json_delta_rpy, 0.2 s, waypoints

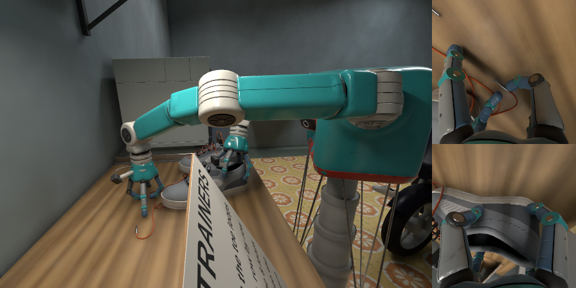R 369 195 58, 8 39 -92, -99 14 -3, 84, tips 0 -51 123, 55 0 123, 0 46 123, -58 0 123. L 606 333 6, -1 1 -100, 85 53 0, 13, tips 0 13 111, 84 0 118, 0 -13 111, -86 0 117. Base. Camera 207 803 364, 31 -90 -30, -95 -32 -3

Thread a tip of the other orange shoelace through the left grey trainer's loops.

{"right": {"position": {"x": 0.3, "y": -0.1, "z": -3.0}, "rotation": {"roll": 0.4, "pitch": 0.3, "yaw": -0.1}, "grip": 0.55, "thumb": {"thumb_x": 1.0, "thumb_y": 34.0, "thumb_z": -7.0}, "index": {"index_x": -48.0, "index_y": -2.0, "index_z": -13.0}, "middle": {"middle_x": 12.0, "middle_y": -43.0, "middle_z": -15.0}, "ring": {"ring_x": 35.2, "ring_y": -3.0, "ring_z": -3.8}}, "left": {"position": {"x": 0.4, "y": 0.0, "z": 0.1}, "rotation": {"roll": -0.2, "pitch": -0.1, "yaw": 0.0}, "grip": 0.11, "thumb": {"thumb_x": 0.0, "thumb_y": 0.6, "thumb_z": 0.0}, "index": {"index_x": 11.2, "index_y": 0.0, "index_z": -8.6}, "middle": {"middle_x": 0.0, "middle_y": -1.0, "middle_z": 0.1}, "ring": {"ring_x": -8.8, "ring_y": 0.0, "ring_z": -6.8}}, "base": {"forward": 0.2, "left": 0.0, "turn_left": 0.0}}
